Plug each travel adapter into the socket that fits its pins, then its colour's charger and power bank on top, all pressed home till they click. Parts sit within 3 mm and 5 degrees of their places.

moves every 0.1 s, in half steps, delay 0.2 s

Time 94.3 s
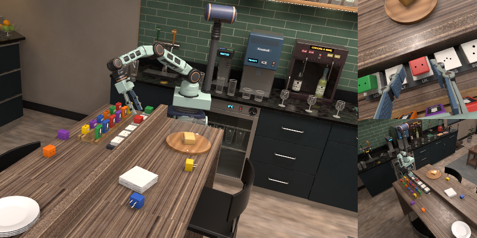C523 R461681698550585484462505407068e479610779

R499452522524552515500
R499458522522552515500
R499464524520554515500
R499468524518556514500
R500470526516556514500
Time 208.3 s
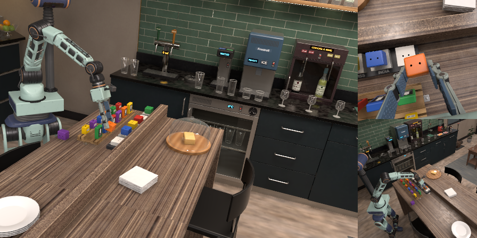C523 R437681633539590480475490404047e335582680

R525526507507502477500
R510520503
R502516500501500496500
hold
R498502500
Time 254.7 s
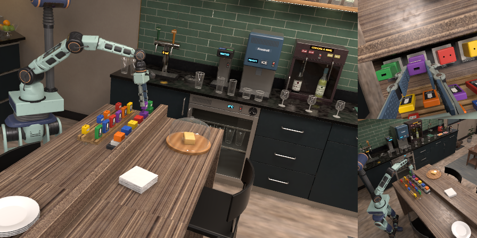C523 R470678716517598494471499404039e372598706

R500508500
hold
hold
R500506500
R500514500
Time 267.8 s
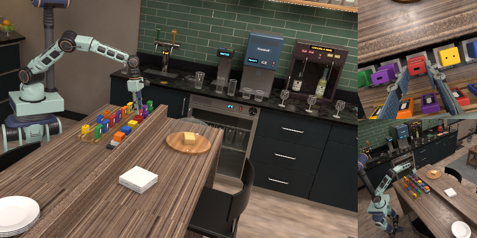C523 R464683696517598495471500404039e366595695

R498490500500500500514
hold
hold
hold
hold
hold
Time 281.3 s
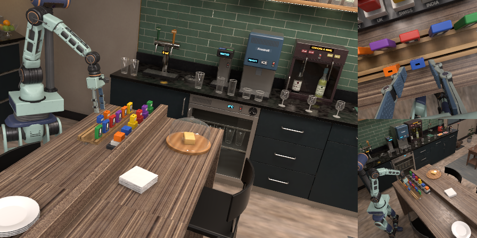C523 R410683691517598495471500404056e323569706

R500532500
R500538500
R500538502
R500534500
R500524500
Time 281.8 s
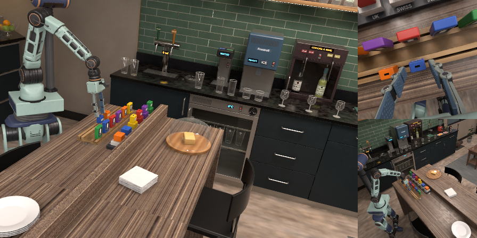C523 R410692691516599495471500404056e328571702

R500514500
hold
hold
R500500500500500500460
R500500500500500500460
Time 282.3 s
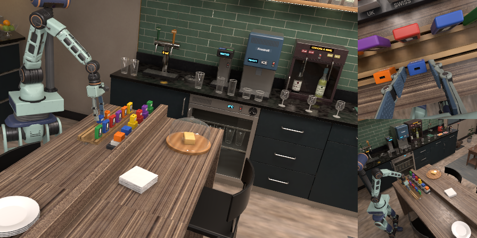C523 R410695691516599495471500404056e329571701

R500500500500500500460
R500500500500500500460
R500500500500500500460
hold
hold
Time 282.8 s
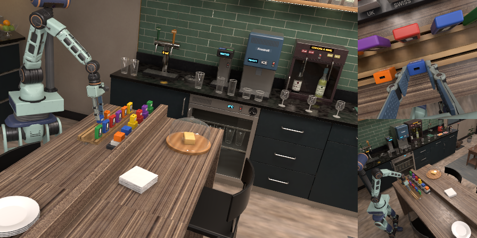C523 R410695691516599495471500404039e329571701

hold
R500492500
R502484498
R509470495
R517458492
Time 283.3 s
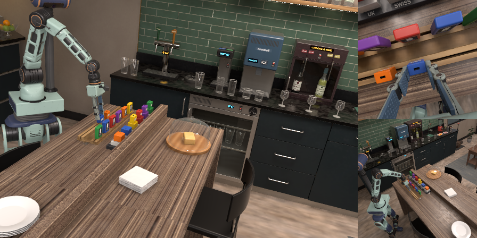C523 R410694691516599495471500404039e329571701

R530444482
R535436473
R541434460
R548440451
R557448446
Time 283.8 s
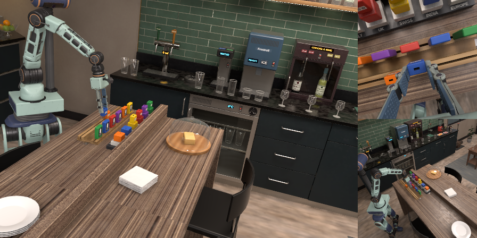C523 R417680686516599495471500404039e327571702

R563458443
R569468440
R572474438
R572486436
R570496438e559554456
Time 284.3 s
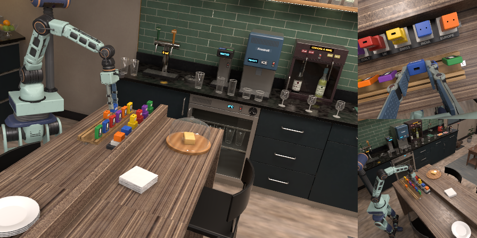C523 R433668670516599496471500404039e337577692

R561512445
R552524455
R535526473
R518522485
R507516495
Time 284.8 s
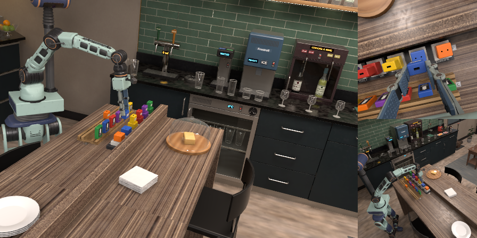C523 R450671656515599496471500404039e353591682

R502512498
R500506500
hold
hold
R500506500
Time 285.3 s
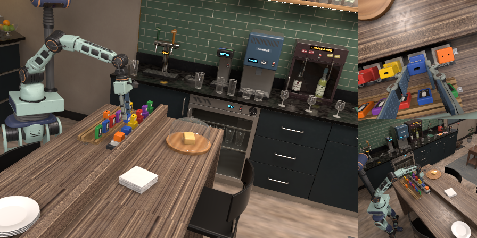C523 R452674655516599495471500404039e355594681

R500512500
R500512500
R500510500
R500508500
R500508500
R500508500
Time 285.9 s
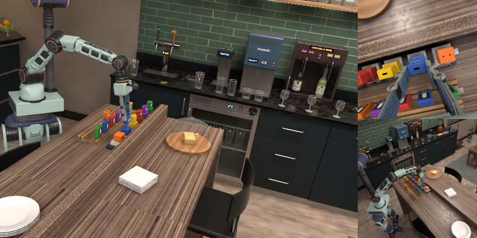C523 R451677655516599495471500404039e356594680

R500508500
R500508500
R500508500
hold
hold
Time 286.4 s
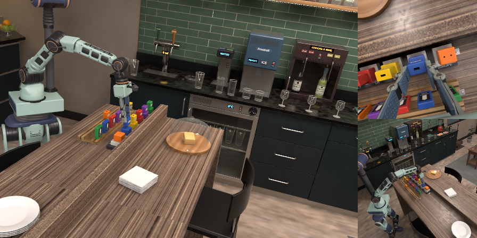C523 R452679655516598495471500404039e356595680

hold
R500506500
R500512500
R500520500
R500528500
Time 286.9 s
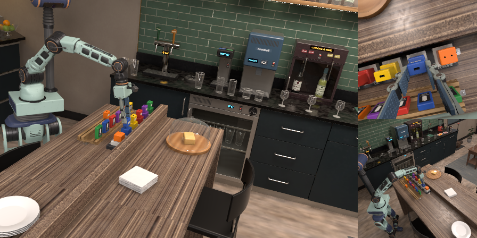C523 R452680655516598495471500404039e356595680

R500532500
R500538500
R502538500
R502544500503500504500
hold
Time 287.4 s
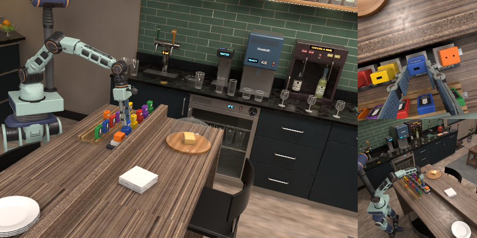C523 R452683655517598494471500404039e357596679

hold
R500538500
R500530500
R500518500
R500504500500500502500
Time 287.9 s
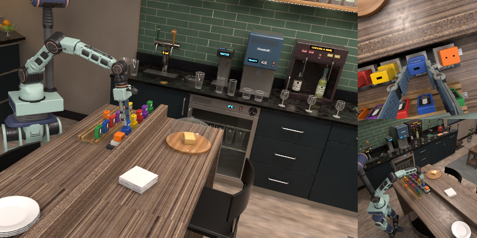C523 R452683655517598495471500404039e357596679

R500496500
R500490500
hold
R498488500
hold
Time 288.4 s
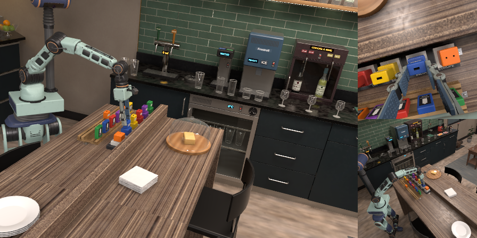C523 R452683655516599495471500404039e356596680

hold
R498490500500500498514
hold
hold
hold
hold
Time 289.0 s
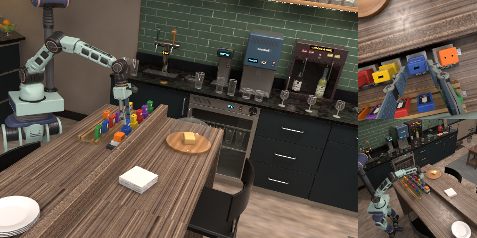C523 R452681655517598495471500404053e356595680

hold
hold
hold
R500492500
R498478500
R496462503
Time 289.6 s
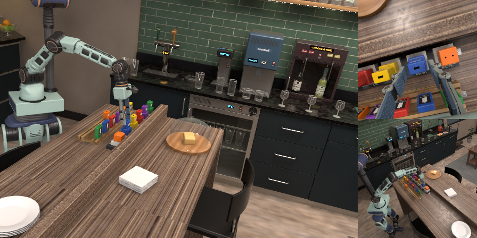C523 R452681655517598495471500404053e356595680

R493450507500500500503
R487446520
R477454535
R465470555
R455488569e455456528
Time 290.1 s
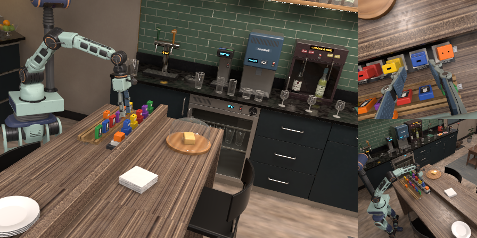C523 R449670658517598495471500404056e353591682

R450500577
R448508582
R447512584
R448516582
R448520582
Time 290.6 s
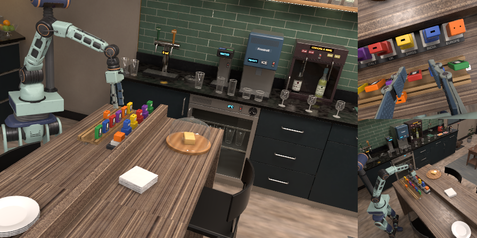C523 R436668677517598494471500404056e340579692

R450524581
R454530579
R460536574
R464540565
R468540551
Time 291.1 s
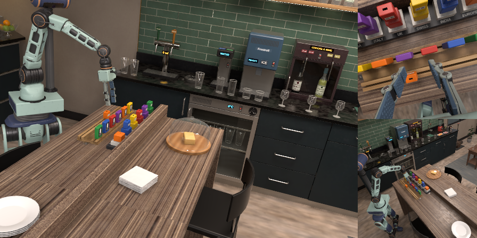C523 R423675700517598494471500404056e330571704

R474532534
R482522517
R491512507
hold
hold
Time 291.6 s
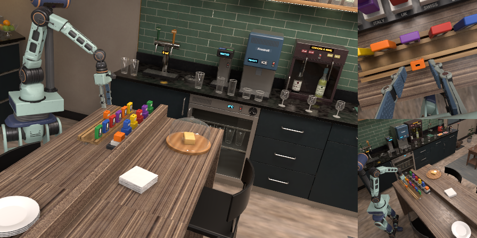C523 R416683710517598495471500404056e328569709

hold
R502508500
R502520500
R502532500
R500538500
R500538500
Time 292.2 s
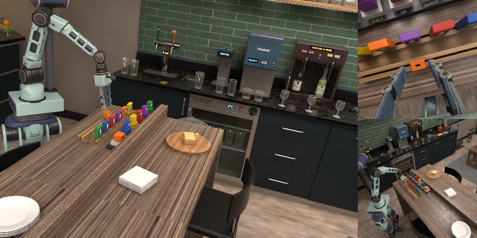C523 R416687710517598495471500404056e330570708

R500534500
R500524500
R498514500
R500506500
hold
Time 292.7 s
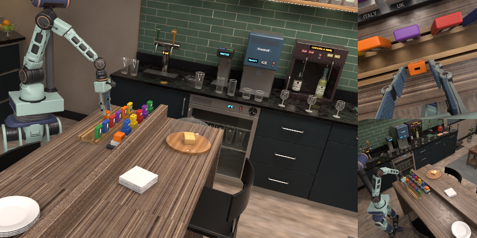C523 R416695710517598495471500404056e334572706

hold
R500500500500500502460
R500500500500500502460
R500500500500500500460
R500500500500500498460
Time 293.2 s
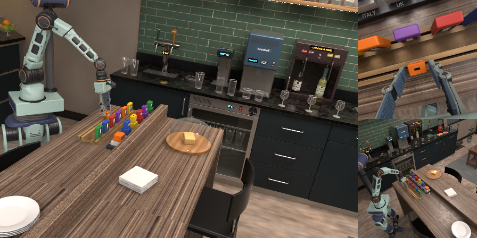C523 R416695710516599495471500404050e335572705

R500500500500500500490
R500500498500500500490
R500500500500500500490
hold
hold
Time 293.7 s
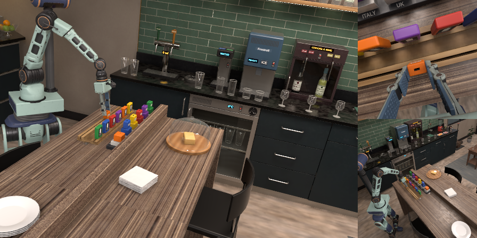C523 R416696710517598495471500404039e335572705

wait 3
R500492500
R502482498
R507466495
R513452488
R519438473
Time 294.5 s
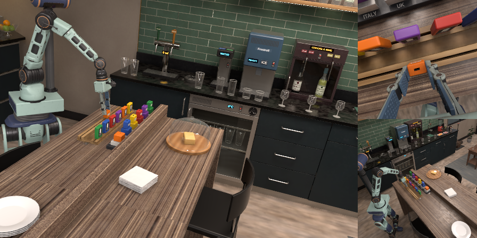C523 R416694710516598495471500404039e334572706

R519434459
R520434441
R520440427
R525452416e503508465
R530460411
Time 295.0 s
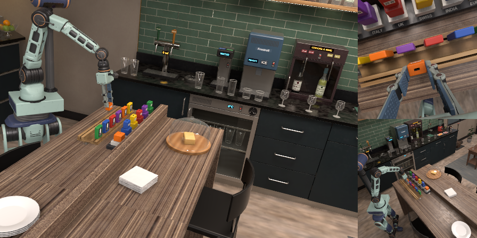C523 R421676699517599495471500404039e329570705

R534468407
R536474404
R538480404
R538486404
R538492404
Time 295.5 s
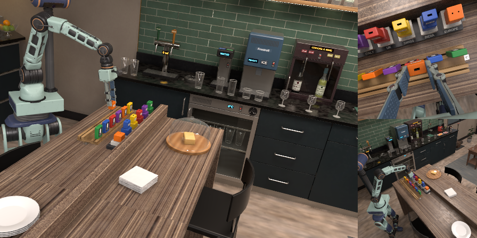C523 R429667676516599496471500404039e334575695

R538496404
R538504404
R536514408
R531526419
R525532434
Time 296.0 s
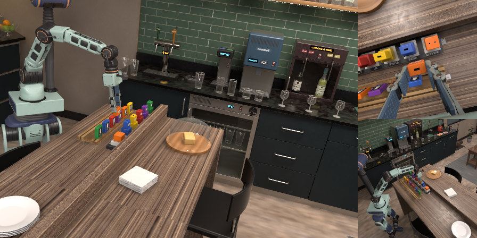C523 R440666647516599496471500404039e348589678

R518530455
R511524476
R505516489
R500512498
hold
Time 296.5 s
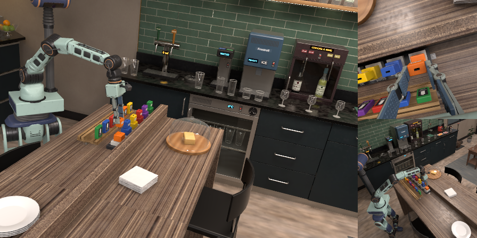C523 R445673634516599495471500404039e353598673

hold
hold
hold
R502504500
R502508500
R502512500
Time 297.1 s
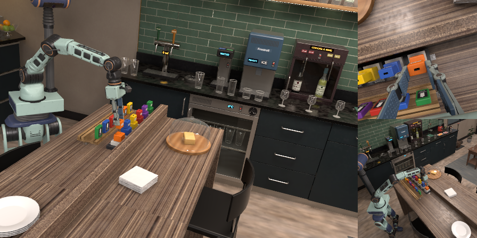C523 R445675634516599495471500404039e353598673

R500510500
R500508500
R500508500
R500508500
R500508500
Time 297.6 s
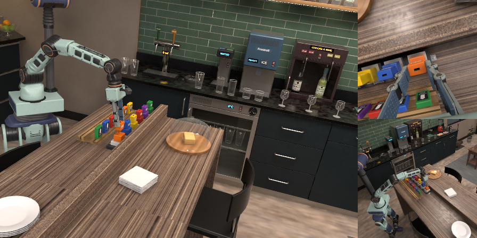C523 R446677634516599495471500404039e354599673

R500508500
R500508500
hold
hold
hold
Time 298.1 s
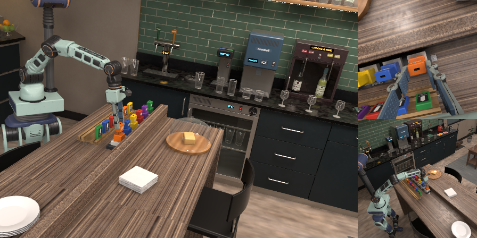C523 R446680634516599495471500404039e354599672

R500506500
R500512500
R500520500
R500528500
R500536500502502502500
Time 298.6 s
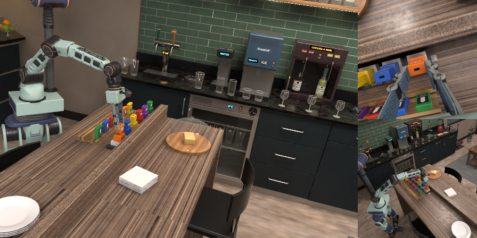C523 R446681634517598495471500404039e354599672

R500540500
R502540500
R502544498
R502546498503500504500
hold
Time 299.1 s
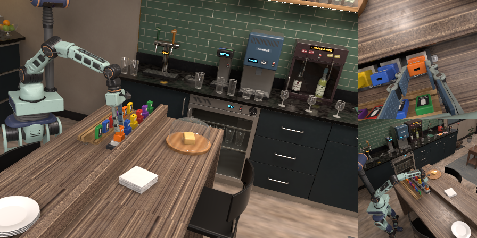C523 R446683634517598495470500405039e355600672

R500538500
R500530500
R500518500502500502500
R500504500
R500494500
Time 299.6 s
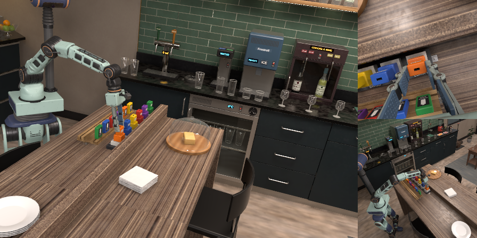C523 R446683634517598495470500405039e354600672

R500488500
hold
R498488500
hold
hold
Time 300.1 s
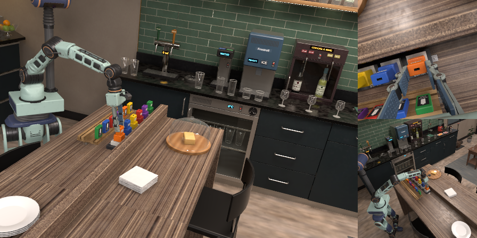C523 R446683634516599496470501404039e354600672

R498488500498500498514
hold
hold
hold
hold
hold
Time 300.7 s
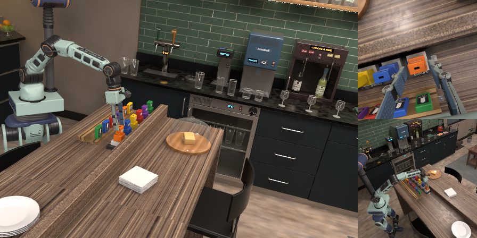C523 R446681634517598495470500404053e354599672

hold
hold
R500494500e499504494
R498482502
R494464501
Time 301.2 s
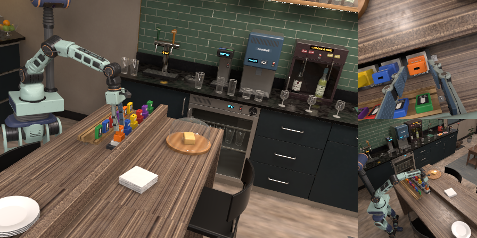C523 R446682634517598495470500404053e354599672

R490452503500500498509
R477452511499500496500
R460458517499500494500
R441474526497500492500
R428492532496500488500
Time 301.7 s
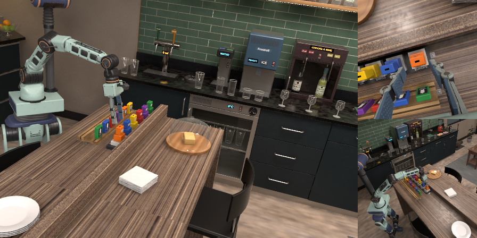C523 R441670636520598494470500404062e346591675

R422510535496500488500
R426524534497498490500
R437538529499498492500
R449544523499500494500
R466538515499500496500
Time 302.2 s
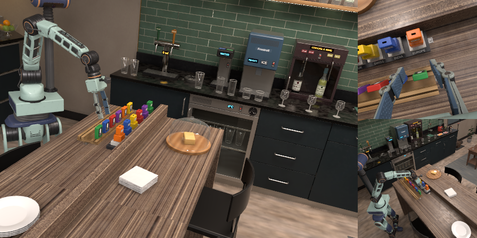C523 R423672644529595491471500404062e328577685

R481526509500500498500
R492514503
hold
hold
hold
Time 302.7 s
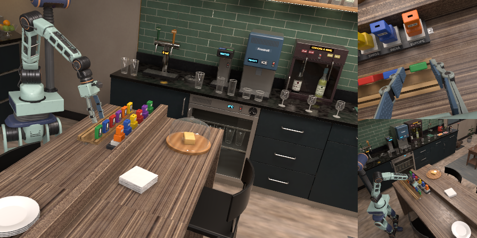C523 R416679647533594490471500404062e322574689

R500510500
R500522500
R500534500
R500540500
R500540500
R500536502
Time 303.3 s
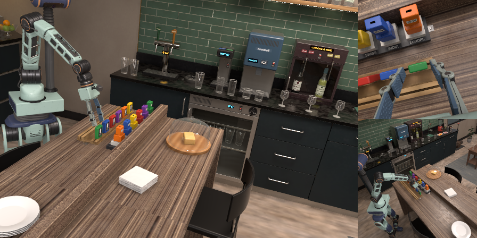C523 R416685647532594490471500404062e323575687

R500526500
R500516500
hold
hold
R500500500500500498460
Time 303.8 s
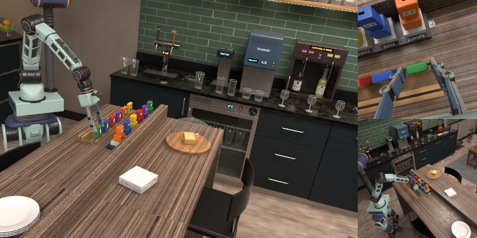C523 R416692647532594490471500404062e326577684

R500500500500500500460
R500500500500500500460
R500500500500500500460
R500500500500500500490
R500500500500500500490
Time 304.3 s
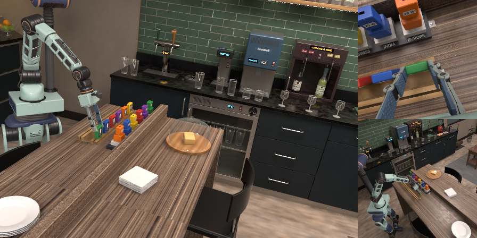C523 R416692647533594490471500404049e326577684

R500500500500500500490
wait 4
R500492500
R500480500
R503460504
R505442509
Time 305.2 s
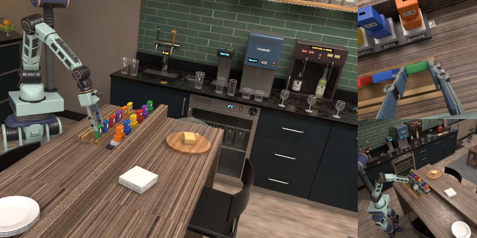C523 R416690647533594490471500404049e325576685

R513424518
R520418532
R533418548
R540426559e502490528
R550438572
